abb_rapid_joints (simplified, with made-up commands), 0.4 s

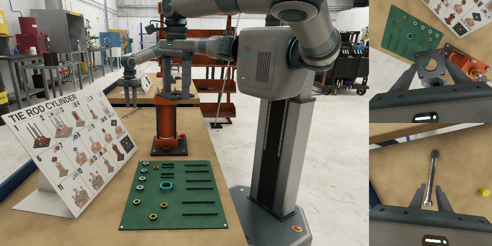R joints 109 82 -124 95 -89 74 -29, 483 -627 45, 0 0 -100, -66 76 0, 34. L joints 111 24 -98 101 -72 88 -99, 570 66 263, 0 1 -100, 10 -100 -1, 92. Torso joints 636. Base. Camera 962 745 430, -50 -80 -33, -85 53 1
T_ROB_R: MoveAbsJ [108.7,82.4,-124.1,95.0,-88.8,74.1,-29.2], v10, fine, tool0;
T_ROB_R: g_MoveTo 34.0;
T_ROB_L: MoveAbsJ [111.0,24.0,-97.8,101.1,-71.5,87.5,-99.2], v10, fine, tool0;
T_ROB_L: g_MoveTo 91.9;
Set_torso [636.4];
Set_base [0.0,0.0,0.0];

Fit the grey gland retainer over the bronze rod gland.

T_ROB_R: MoveAbsJ [108.6,82.4,-124.1,95.0,-88.8,74.0,-29.2], v10, fine, tool0;
T_ROB_L: MoveAbsJ [113.7,10.2,-90.5,93.1,-66.9,92.6,-116.3], v300, fine, tool0;
T_ROB_L: g_MoveTo 81.8;
